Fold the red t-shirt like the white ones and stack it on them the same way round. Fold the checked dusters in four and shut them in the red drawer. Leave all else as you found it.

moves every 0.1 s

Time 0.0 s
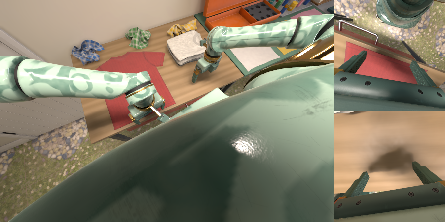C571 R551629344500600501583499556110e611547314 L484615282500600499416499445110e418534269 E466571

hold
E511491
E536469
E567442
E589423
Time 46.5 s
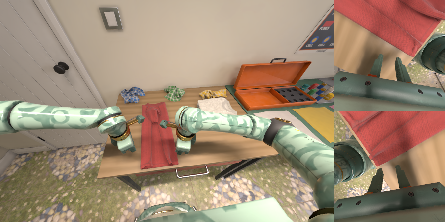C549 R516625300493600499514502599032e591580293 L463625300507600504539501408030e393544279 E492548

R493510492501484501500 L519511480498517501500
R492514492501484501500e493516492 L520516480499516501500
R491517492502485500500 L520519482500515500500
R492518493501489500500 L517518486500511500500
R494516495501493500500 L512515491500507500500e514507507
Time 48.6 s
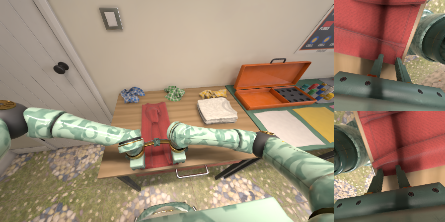C549 R511640296496600499487500599032e585590288 L474640289503600501513500401030e407553286 E492548

R500501500 L500501499
R500503500 L500502500
R500503499 L500503500
R500503499 L500503500
L500503500
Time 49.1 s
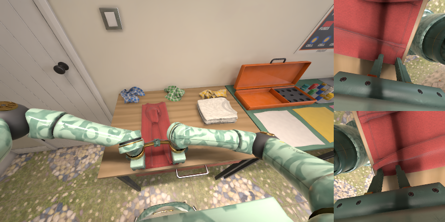C549 R511641296496600499487500599032e585591287 L474641289503600501513500401030e407553286 E492548

R500502500 L500503500
R500502500
hold
R500502499 L500501500
L500502500
hold
R500502499
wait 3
L500502500
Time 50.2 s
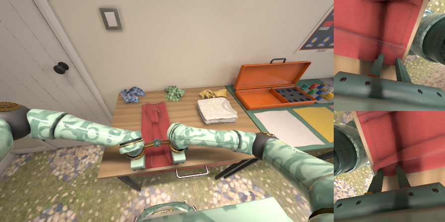C549 R511641296496600499487500599032e585591287 L474642289503600501513500401030e407554286 E492548

R500503500500500499494 L500503500500500500496
L499502501
R500502501500500500495 L499502502500500500493
R500502502 L499503503
R500503503500500500495 L500502503500500500496
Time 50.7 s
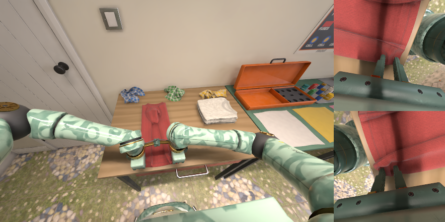C549 R511642297496600500487500599018e584591287 L474642290503600500513500401018e407554286 E492548

R500503503 L499502503
R500502503500500500495 L499502503501500500494
R500502503 L499502503
R500503503500500500496 L500502503500500500497
R500503503 L499503504
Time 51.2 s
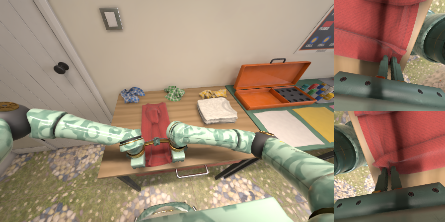C549 R511642298496600499487500599010e584591288 L473642291503600500512500401009e407554286 E492548

R500502503500500500496 L499502503500500500497
R500502503 L499502504
R500503503
R500503504 L500502503
R500502504 L499503504
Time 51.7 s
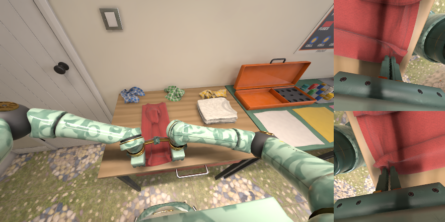C549 R511642299496600499487501599007e584591288 L473642292504600500512500401003e407554287 E492548

hold
L499502502
hold
R500503501
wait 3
R501497501 L499497501
R501492502 L499491501
R501485503501500500500 L499483502500499499500
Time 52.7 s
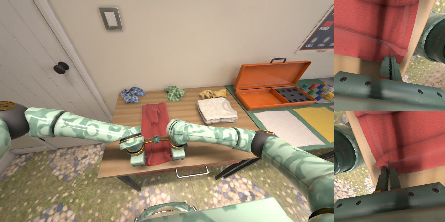C549 R511640299496600499487500599007e584590288 L473640293503600501512500401003e406552286 E492548

R500478503 L499477503
R500475505 L499474504501499499500
R500476506 L499475505
R500476507 L499475507
R499476509 L498476509
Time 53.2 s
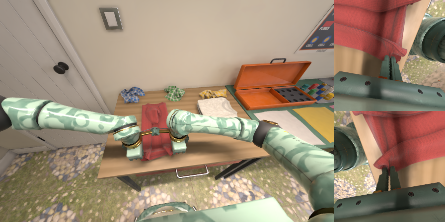C549 R511628302496600500487499599007e584582294 L472628295505600501514501401003e403545285 E492548

R499476511 L498477510
R499478512e497487510 L498478512
R498479514 L498478514
R498480516 L497479516
R497481518 L497481518
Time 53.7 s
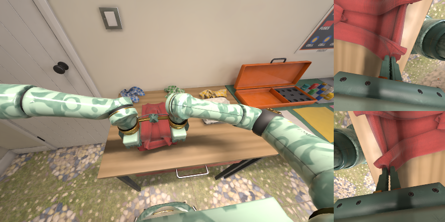C549 R510616309495600500487500599006e583574300 L471616302505600501514501401003e402537285 E492548

R497483518 L497483519
R497485520 L497485520
R497486521 L497486520
R497489517 L498489517
R498493512 L498493513
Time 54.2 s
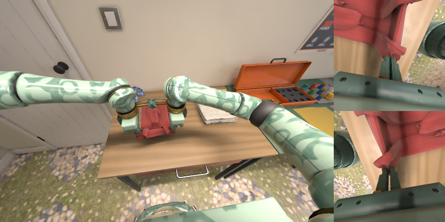C549 R508609319496600499487500599006e580568304 L470609312505600501514500401003e403532285 E492548

R500496507 L499496507
hold
hold
R500500499 L500500499
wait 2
R500500499
L499501500
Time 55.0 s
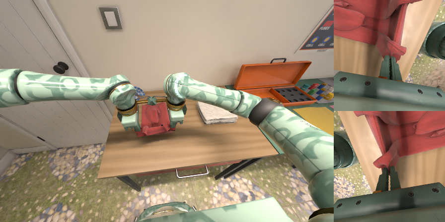C549 R508608321495600500487500599006e579567304 L470608314505600501514500401003e403532285 E492548

hold
hold
R500500500 L500499499
hold
R499497503 L500497503
R499493509 L499492509
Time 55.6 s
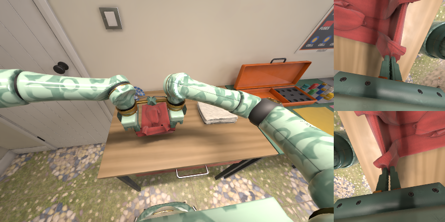C549 R508608321495600500487500599006e579567304 L469608315505600501514500401003e403532285 E492548

R498490514e495496502 L499488513500501499500
R498488515 L499487514
R498491511500500501500 L499490511
R499495506
L500499501
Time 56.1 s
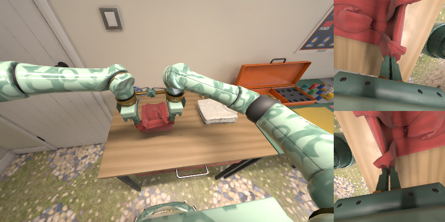C549 R507604327494600499487500599006e577565305 L469603320506600501513500401003e404530286 E492548

hold
hold
L500499500
B502500500
B505500500
L500500500 B509500500
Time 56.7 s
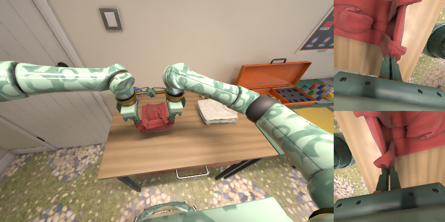C549 R507604328494600500487500599006e577565305 L469603321506600501513500401003e404530285 E492548

B513500501
B516500501
B519500500
B521500500
B523500500
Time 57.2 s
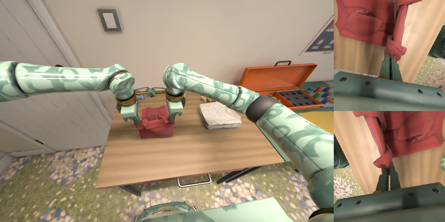C549 R507604327494600500487500599006e577565304 L469603321506600501513500401003e404530285 E492548

B524500500
B524500500
B523500501
B522500501
B521500500
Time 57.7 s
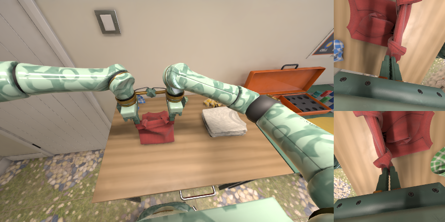C549 R507604327494600500487500599006e577565304 L469603321506600501513500401003e405530284 E492548

B519500500
B515500500
R500499499500500500490 B511500500
B508500500
hold
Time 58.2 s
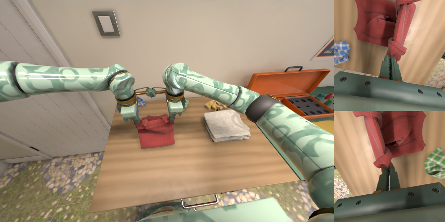C549 R507604328494600499487500599005e577565305 L469603321506600501513500401003e404530285 E492548

hold
hold
hold
hold
hold
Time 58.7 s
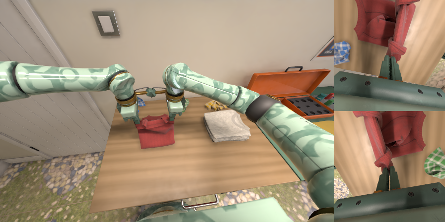C549 R507604327494600499487500599005e577565305 L469603321506600501513500401003e404530286 E492548

hold
hold
hold
hold
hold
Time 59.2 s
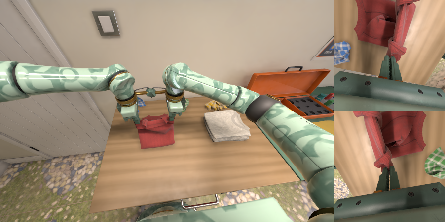C549 R507604327494600499487500599005e577565305 L469603321506600501513500401003e404530286 E492548

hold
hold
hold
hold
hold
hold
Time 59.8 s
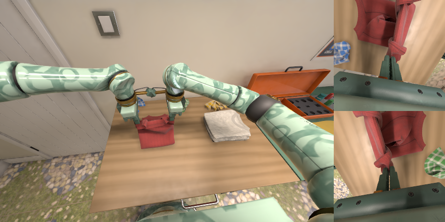C549 R507604328494600499487500599005e577565305 L469603321506600501513500401003e404530286 E492548

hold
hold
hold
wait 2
R499502504 L500502504
R499504509499500500500 L499504509499500500500
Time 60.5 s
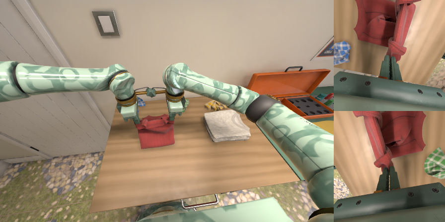C549 R507604328495600499487500599005e577565306 L469604321506600501513500401003e405530286 E492548

R498508515 L498508515498500500500
R497510519498500500500 L497511519498500500500
R497512520498500499500 L497514521498500500500
R496513520498500499500 L497514521498500500500
R496515519498500500500 L498516519498500500500
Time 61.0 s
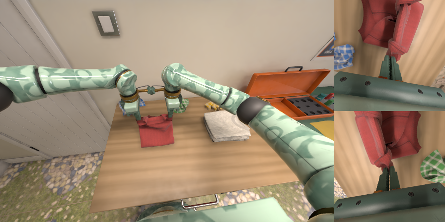C549 R506610337496600495487505599005e570567306 L468610331506600497513496401003e410534289 E492548

R497516518498500500500 L498516518498500500500
R497517517498500500500 L498518517497500499500
R497518516497500500500 L498518516497500499500
R497519515497500499500 L498519515497501500500
R497520514497500499500 L499520514497501500500
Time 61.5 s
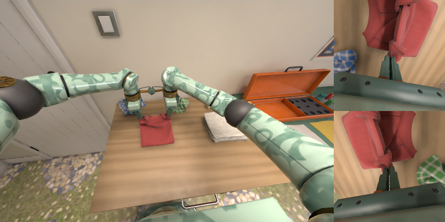C549 R505619346496599488487511599005e561570305 L467619340507599490512490401003e419542292 E492548

R497521512497500500500 L499521513497500500500
R497522511497500500500 L498522511496500499500
R498522509496499499500 L498523510496500499500
R498522508496499499500 L499523508496500500500
R498518505497500500500 L499519505497500500500
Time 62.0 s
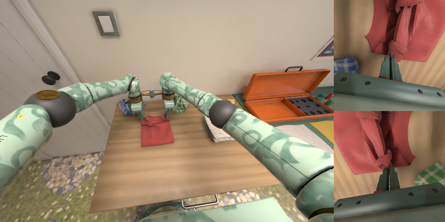C549 R503631352498598480486519597005e546569304 L466631346508598482512482402003e432552294 E492548

R499513503499500500500 L500513503498500500500
R500506502500500500500 L500507501499500500500
R500502500 L500502500
hold
hold
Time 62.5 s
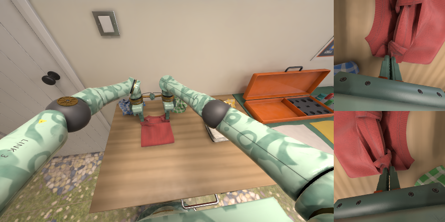C549 R503635353497598479486520597005e541568303 L466635347508598480512479403003e438556294 E492548

hold
hold
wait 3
R500499500500500500510 L500499500500500500505
R500499500500500500504
R500499500500500500496 L501499499500500500508
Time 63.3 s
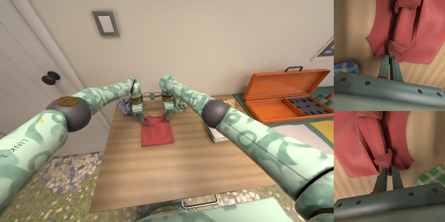C549 R503635353497598479486521597007e541568303 L466635347508598480512479403006e438556294 E492548

R500500499500500500505
hold
hold
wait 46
R500499500500500500506 L500499500500500500505
hold
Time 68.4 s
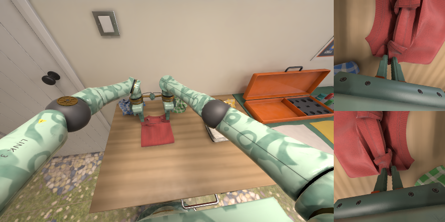C549 R503635353497598479486521597016e541567303 L466635347508598480512479403011e438556294 E492548

hold
L500500499
hold
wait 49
R499498499503500500508 L500499499503500501509
R499497497507501501527 L500497498507500501529
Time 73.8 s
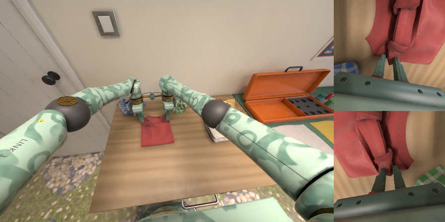C549 R503635353497598480486519597026e542568303 L466635347507598481512481403025e437556294 E492548

R500498495512501501500 L500496497512500502500
R500498494515501502507 L501497496516499502507
R500500494517501503500 L502499496517499502500
R499502495517501503504 L502502496517499502505
R499505496516500503500 L502505496516499502500
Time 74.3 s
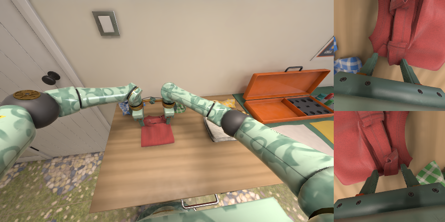C549 R503635351494600507488492599056e562579301 L466635345503600508513508401057e420550292 E492548

R499506497514500503500 L502507497515499501500
R499506498511501502500 L501507498512499501500
R499504499508501501500 L500506498507500501500
L500503499503500500500
R500501499 L500501499501500500500
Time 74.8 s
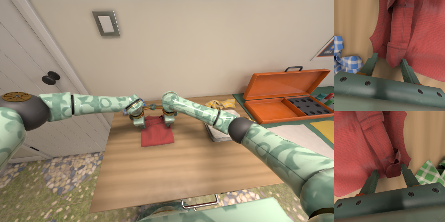C549 R502637350492597525489474596056e568583298 L467638345502597526513526404057e415550290 E492548

hold
hold
L500500500
R500500501 L500500501
R500500503 L500500503
R499500505501499500500 L499500505501500500500
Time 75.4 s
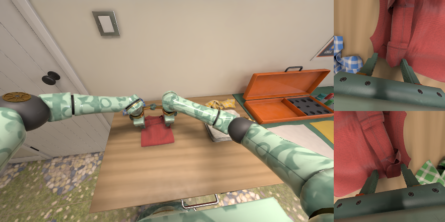C549 R502637351492597525489474596057e567583298 L467638345502597526514526404057e416550291 E492548

R499500508 L499500508
R499500511501500501500 L499500510501500500500
R498499512502500501500 L499500512
R498499511 L498499512502500500500
R498499511 L498499511
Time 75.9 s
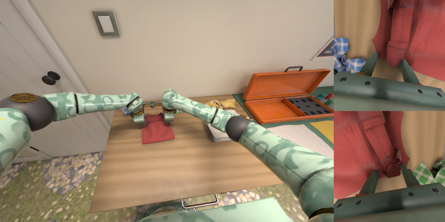C549 R502637356491596527489473595057e565582299 L466638350502596528514527405057e418551291 E492548

R498499511502500500500 L498499511502500501500
R499500511 L499500511
R499500511502500501500 L499500511502499500500
R498499511502500501500 L498499512502499500500
R498499512 L498499512502500500500
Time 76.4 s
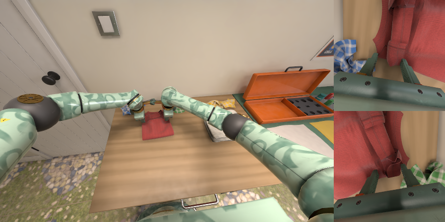C549 R501637362491595529489470595057e561580300 L465638356501595530514530406057e421553292 E492548

R498499512502500500500 L498499511502500501500
R498499511503500500500 L498500511503500501500
R498499511503500500500 L498499511
R499499510502500501500 L498499510502500500500
R499499509502501501500 L499499509502500500500
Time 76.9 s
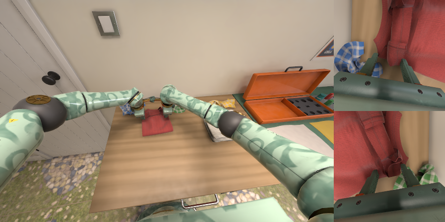C549 R500637368490594532489467594057e558579301 L464637362500594533514533407057e424554292 E492548

R499499506 L500499506
R499499502501500500500
hold
hold
R501495500 L500494499
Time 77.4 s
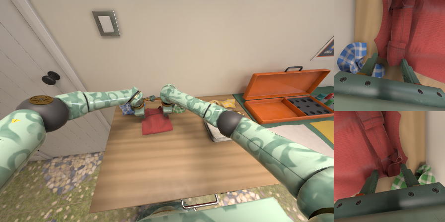C549 R500636369490594533489466593056e557578301 L464637363500594534514534407057e424554292 E492548

R501488499499500500495 L500487498499500500494
R501481496498500499500 L500479495498500499500
R502478491497500499496 L502475491497499499496
R504481483496499499500 L504479483496499499500
R505486477496498499497 L506486476496499499497
